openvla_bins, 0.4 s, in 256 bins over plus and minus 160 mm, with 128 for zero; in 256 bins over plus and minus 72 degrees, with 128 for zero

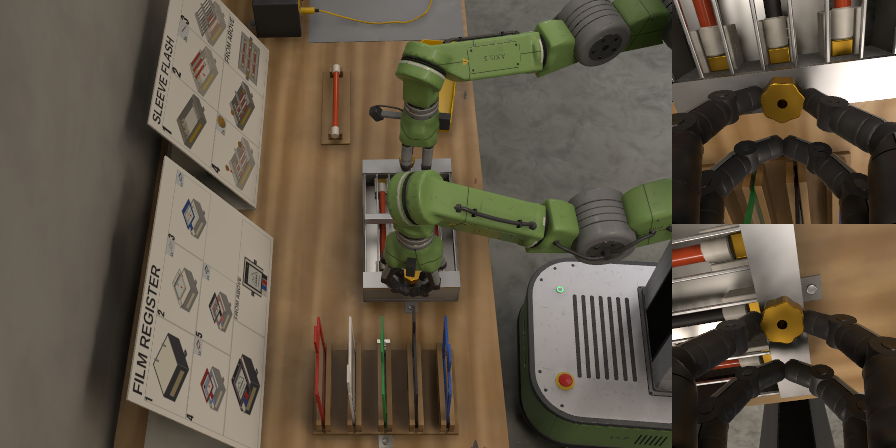R 154 -121 1587, 4 54 84, 15 -83 53, 21, tips 18 -19 147, 18 18 146, -18 6 142, -18 -6 142. L 130 100 1444, 4 55 83, 99 12 -12, 22, tips 18 17 147, 18 -20 147, -18 -6 142, -18 6 142. Base. Camera 1349, -4 -54 -84

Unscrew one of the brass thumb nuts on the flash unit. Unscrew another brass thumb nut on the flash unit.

126 121 133 124 94 75 18 128 115 133 128 145 135 128 134 130 128 122 130 137 127 128 125 94 75 18 128 140 133 128 111 134 128 122 131 128 134 131 128 128 128
